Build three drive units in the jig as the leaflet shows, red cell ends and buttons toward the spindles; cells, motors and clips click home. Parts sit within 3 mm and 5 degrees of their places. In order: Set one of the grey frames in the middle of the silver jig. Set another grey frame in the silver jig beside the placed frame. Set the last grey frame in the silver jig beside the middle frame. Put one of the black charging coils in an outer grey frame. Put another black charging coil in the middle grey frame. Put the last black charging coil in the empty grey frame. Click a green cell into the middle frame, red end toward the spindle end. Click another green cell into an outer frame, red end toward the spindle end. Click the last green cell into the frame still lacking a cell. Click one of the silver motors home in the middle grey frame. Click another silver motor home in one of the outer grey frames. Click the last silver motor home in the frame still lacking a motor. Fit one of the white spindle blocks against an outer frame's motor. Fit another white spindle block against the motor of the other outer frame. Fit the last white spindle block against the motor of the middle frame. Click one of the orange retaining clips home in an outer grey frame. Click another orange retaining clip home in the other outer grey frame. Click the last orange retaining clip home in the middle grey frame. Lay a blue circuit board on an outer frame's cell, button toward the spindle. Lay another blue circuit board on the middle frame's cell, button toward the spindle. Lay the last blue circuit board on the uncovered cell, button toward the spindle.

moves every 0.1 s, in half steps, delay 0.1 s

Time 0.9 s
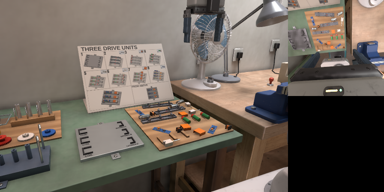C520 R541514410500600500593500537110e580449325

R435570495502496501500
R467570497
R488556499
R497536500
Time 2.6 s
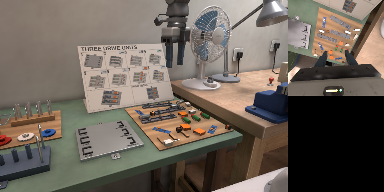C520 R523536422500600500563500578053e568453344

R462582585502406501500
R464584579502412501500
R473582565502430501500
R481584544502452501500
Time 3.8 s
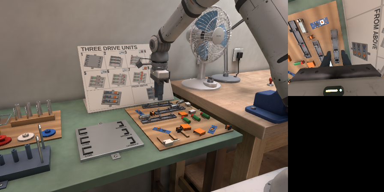C520 R512576446499600500475500597033e552471375

hold
R500506500
R497516500
R497526500
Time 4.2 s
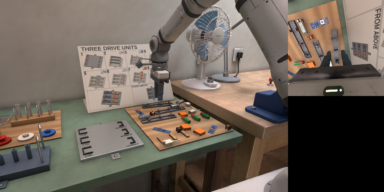C520 R512577446499600500476500597033e551471376

R498530499
R498528499
R500524500
R500518500
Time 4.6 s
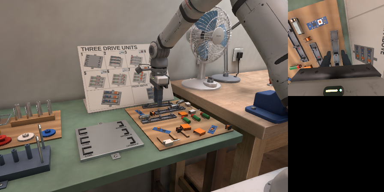C520 R511582445499600500476500597033e550473377

R501510498
R501504498
hold
R500500500500500500467
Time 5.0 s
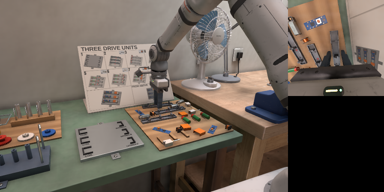C520 R512585445499600500476500597033e550474378

hold
hold
hold
hold
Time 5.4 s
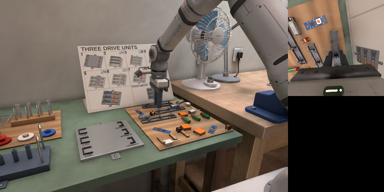C520 R511585445499600500476500597023e550474378

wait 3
R500492500
R500482500
R500466497500502500500
R495458494500510500500
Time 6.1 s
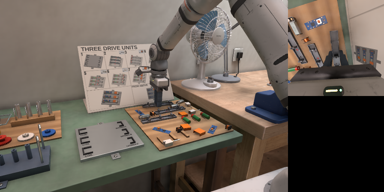C520 R511582445499600500476500597022e550472377

R483464479499530502500
R471478462499550502500
R458490443500574500500
R448496430500592500500
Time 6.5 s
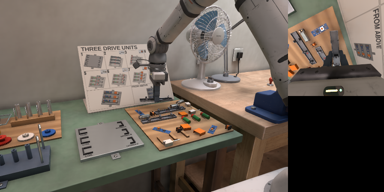C520 R508576441499600500496500600022e550470373

R443500423499600502500
R442500425499602502500
R442498425499604502500
R443498423499604502500
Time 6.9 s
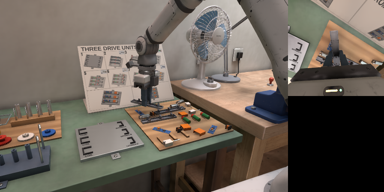C520 R497576426499600500562500579022e546466365

R444498422499604502500
R443500423499604502500
R442500425499604502500
R443500423499604502500
